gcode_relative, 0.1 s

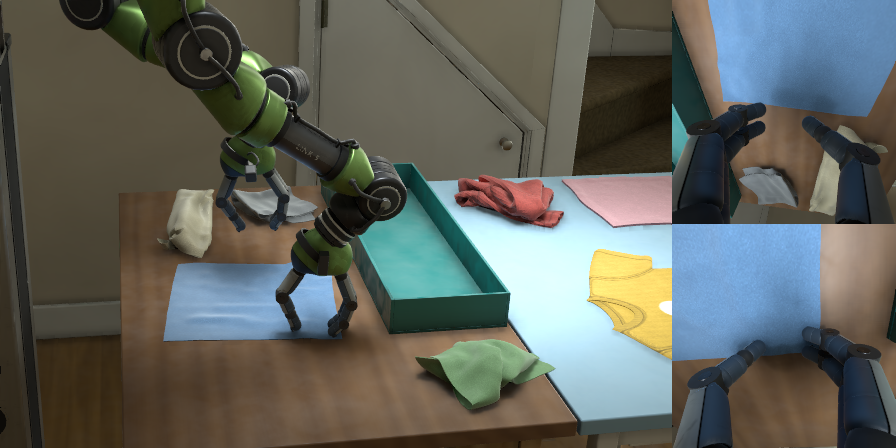R 380 -154 19, -6 0 -100, 99 -12 -6, 39, tips 0 -29 145, 12 28 146, -12 27 147. L 318 76 92, 14 0 -99, -98 14 -14, 40, tips 0 29 145, 12 -28 146, -12 -28 147. Base. Camera 127 -1543 788, 18 90 -39, 98 -18 4

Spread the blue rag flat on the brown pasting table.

T1 G91 G1 X-1.9 Y0.5 Z4.0 A0.0 B-0.8 C0.0 S42.8
T1 M100 (middle) 0.0 1.2 -0.8
T2 G91 G1 X0.1 Y0.0 Z-2.1 A0.3 B0.4 C0.0 S39.9
